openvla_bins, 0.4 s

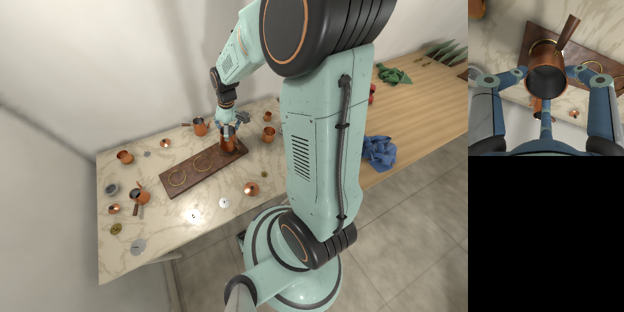R -27 -112 699, 1 52 85, -89 39 -23, 65, tips 0 -40 146, 35 20 146, -36 21 146. Base. Camera 701, 0 -51 -86

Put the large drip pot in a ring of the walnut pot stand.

127 130 132 128 127 127 91 128 128 128 127 129 128 128 128 128 128 128 128
